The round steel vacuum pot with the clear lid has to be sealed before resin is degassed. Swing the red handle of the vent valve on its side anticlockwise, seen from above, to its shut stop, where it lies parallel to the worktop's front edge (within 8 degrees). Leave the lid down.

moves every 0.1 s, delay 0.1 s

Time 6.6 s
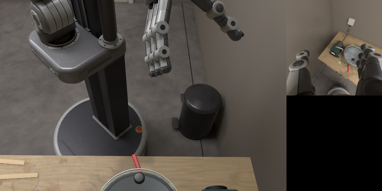C553 R526587344540562432413503451153t500408676i530590678m500590678r470590678e419542449

hold
Rt500509504i500495502m500495502r500495502
Rt500540512i500476509m500476509r500476509
Rt500581510i500449513m500449513r500449513
Rt500612491i500436509m500436509r500436509
Rt500604474i500443502m500443502r500443502
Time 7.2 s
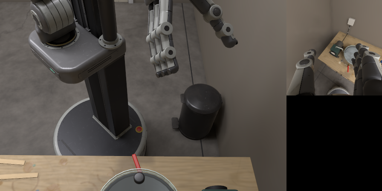C553 R526587344540562432413503451106t500440687i530569687m500569687r470569687e419542449

Rt500569472
Rt500535480i500489499m500494500r500489499
Rt500519489i500497499m500492499r500497499
Rt500511492i500493490m500468486r500493490
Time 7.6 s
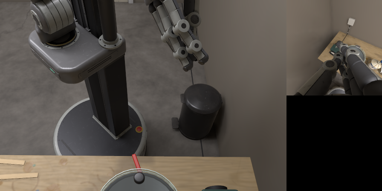C553 R526587344540562432413503451000t500519676i530515689m500535692r470515689e419542449

Rt500492499i500493468m500471467r500493468
Rt500479501i500499451m500474448r500499451
Rt500476502i500508456m500481452r500508456
Rt500477506i500511475m500481462r500511475
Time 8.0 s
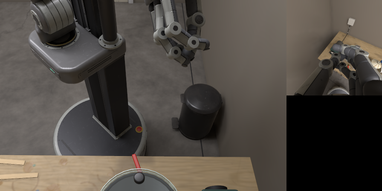C553 R526587344540562432413503451000t500523669i530503658m500537676r470503658e419542449

Rt500493499
Rt500494500i500504497r500504497
Rt500496500m500499495
R499504500501500500500t500497502m500498495
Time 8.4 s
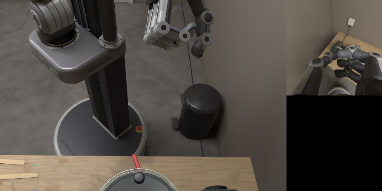C553 R526587344540562432413503451000t500502673i530514633m500518639r470514633e419542449

R498511499502501500500m500498495
R496520498503502501500
R494527498504503501500m500499499
R491536498505504501500t500501500
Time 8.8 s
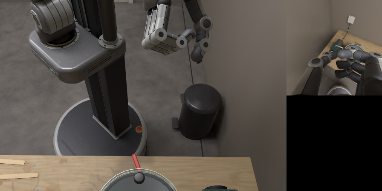C553 R525592344539564433412504452000t500499675i530514632m500516633r470514632e419542449

R489543497506504501500
R488547497507504501500m500499500
R488547498507505502500t500501501
R487547499507505502500
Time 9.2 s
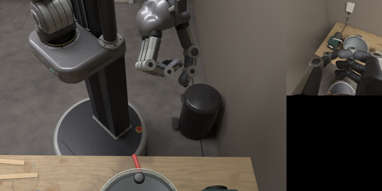C553 R520613343533571438409507459000t500499675i530514632m500515633r470514632e423542445

R487547499507505502500
R486547499507505502500
R486547500507505501500
R485547501507505501500
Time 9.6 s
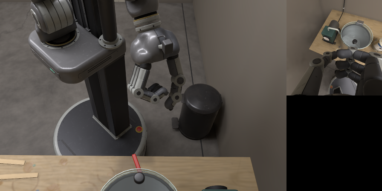C553 R514635342526578443406508467000t500500676i530514632m500515633r470514632e427543440

R484546501507505502500
R484546502507505502500
R485547503507504502500
R485543503507504501500
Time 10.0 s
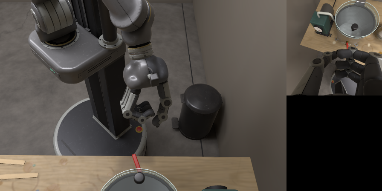C553 R508653343521584449404509475000t500500676i530514632m500515633r470514632e431543434

R486538502506504501500
R487532502505504501500
R490526503504503501500e511504490
R492520503503502501500
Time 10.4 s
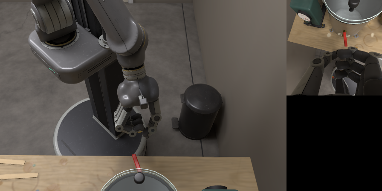C553 R502671344517588456402509482000t500500676i530514632m500515633r470514632e435545426

R494514502502502500500
R495508501
hold
hold
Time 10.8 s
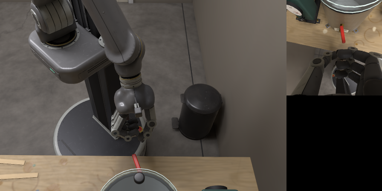C553 R499678345515590459402510485000t500500676i530514632m500515633r470514632e438546423

R501500500
hold
hold
R500500498
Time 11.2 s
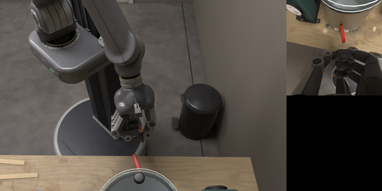C553 R499678345515590459402510485000t500500676i530514632m500515633r470514632e438546423

R501501495
R502504492
R503505489
R503506487
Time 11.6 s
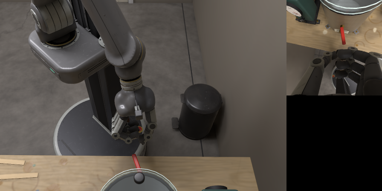C553 R500679342515590459402509485000t500500676i530514632m500515633r470514632e440547420

R502506486
R500506486
R499505486
R495504488500500500500
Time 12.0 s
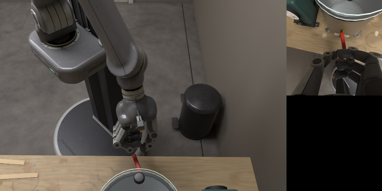C553 R500681337515590459402509485000t500500676i530514632m500515633r470514632e442549416

R491503490
R488501492
R487500494
R485500494t500501499
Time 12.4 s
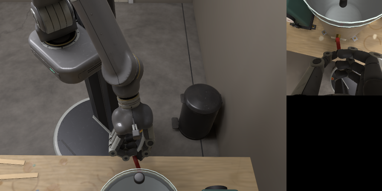C553 R497683332515590459402509484000t500499677i530514632m500514633r470514632e442550413

R483500491
R483501488t500505497
R486501486t500506497
R488500485t500507497
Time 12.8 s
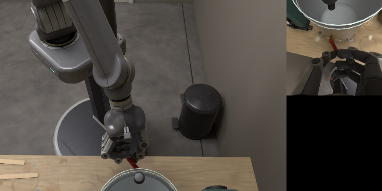C553 R492683330515590459402509484000t500496677i530514632m500514633r470514632e439550412

R490500483
R492500483t500507497
R494499485
R496499488t500507497
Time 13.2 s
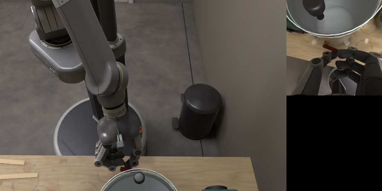C553 R488683324515590459402509484000t500498676i530514632m500514633r470514632e437551409

R496499488
hold
R497499488t500507497
hold
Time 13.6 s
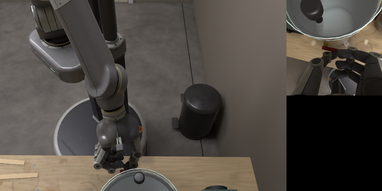C553 R488683323515590460402509484000t500499676i530514632m500514633r470514632e437551408

Rt500507497
Rt500508497
R496498495
R496497505500501500500
R497490520501501501500
R499481536502500501500t500504498
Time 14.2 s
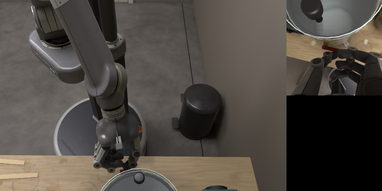C553 R488682324515590460402509484000t500502675i530514632m500514633r470514632e437550409

R501471541503500500500t500497501
R501465536503500500500t500495502
R501466527503499501500t500495502
R501473519503499501500
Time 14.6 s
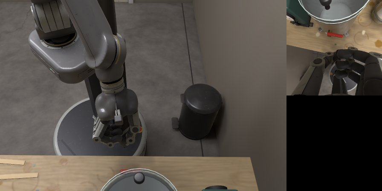C553 R487671340515592462402510485000t500504674i530514632m500514633r470514632e430545426

R501483510t500498501
R500493503502500500500
hold
hold
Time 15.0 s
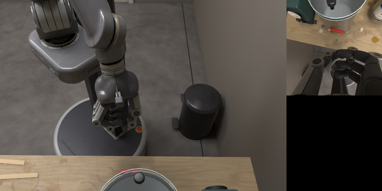C553 R488663345514593465402509484000t500501676i530514632m500514633r470514632e427543434

hold
Rt500493503i500501506m500501506r500501506
Rt500470509i500514528m500514528r500514528
Rt500446510i500544545m500544545r500544545
